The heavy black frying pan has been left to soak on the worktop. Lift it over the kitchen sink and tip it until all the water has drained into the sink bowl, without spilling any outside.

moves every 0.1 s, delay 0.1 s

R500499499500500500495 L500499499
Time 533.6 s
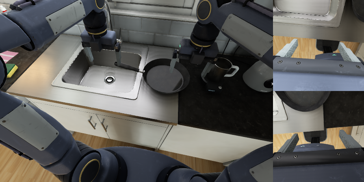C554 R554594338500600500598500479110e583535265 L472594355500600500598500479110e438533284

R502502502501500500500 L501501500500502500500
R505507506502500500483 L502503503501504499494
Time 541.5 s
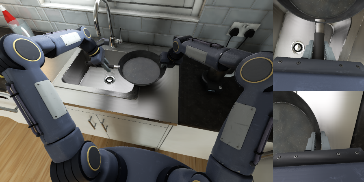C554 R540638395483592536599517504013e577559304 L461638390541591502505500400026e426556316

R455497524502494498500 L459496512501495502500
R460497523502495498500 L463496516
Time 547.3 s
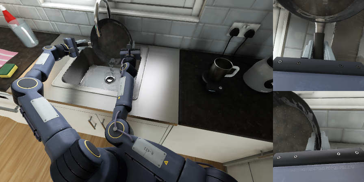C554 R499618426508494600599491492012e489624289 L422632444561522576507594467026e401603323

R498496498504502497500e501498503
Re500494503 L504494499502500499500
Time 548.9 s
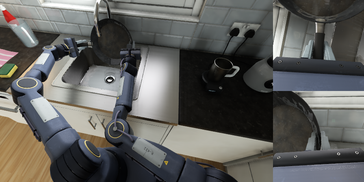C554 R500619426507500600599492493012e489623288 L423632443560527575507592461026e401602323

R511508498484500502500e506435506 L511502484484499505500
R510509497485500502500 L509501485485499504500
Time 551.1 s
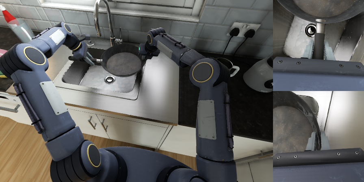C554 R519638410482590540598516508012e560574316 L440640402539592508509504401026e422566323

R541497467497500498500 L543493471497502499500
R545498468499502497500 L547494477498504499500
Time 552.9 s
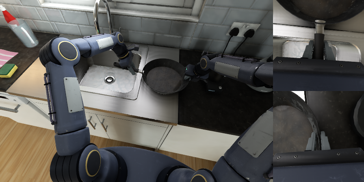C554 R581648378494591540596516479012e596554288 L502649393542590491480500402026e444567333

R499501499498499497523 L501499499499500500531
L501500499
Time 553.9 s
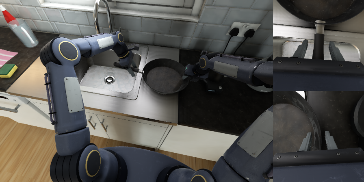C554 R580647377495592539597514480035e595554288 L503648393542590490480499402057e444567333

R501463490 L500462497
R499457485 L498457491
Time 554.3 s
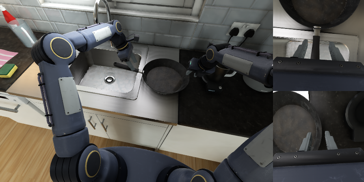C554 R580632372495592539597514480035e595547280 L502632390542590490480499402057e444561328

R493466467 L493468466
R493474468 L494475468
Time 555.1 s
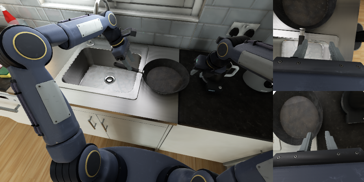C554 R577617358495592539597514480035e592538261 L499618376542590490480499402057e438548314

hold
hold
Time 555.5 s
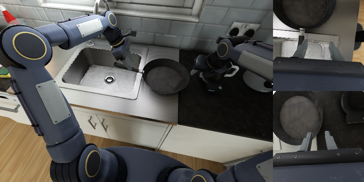C554 R577617358495592539597514480035e592538261 L499618376542590490480499402057e438548314

hold
hold
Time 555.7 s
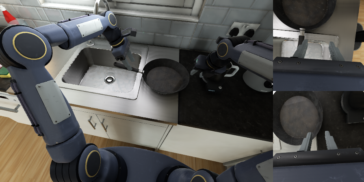C554 R577617358495592539597514480035e592538261 L499618376542590490480499402057e438548314

hold
hold
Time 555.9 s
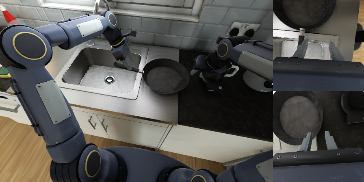C554 R577617358495592539597514480035e592538261 L499618376542590490480499402057e438548314

hold
hold
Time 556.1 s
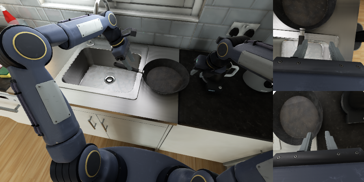C554 R577617358495592539597514480035e592538261 L499618376542590490480499402057e438548314

hold
hold
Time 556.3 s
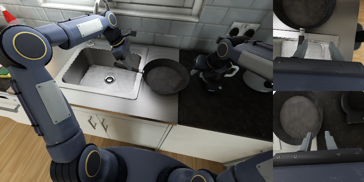C554 R577617358495592539597514480035e592538261 L499618376542590490480499402057e438548314

done
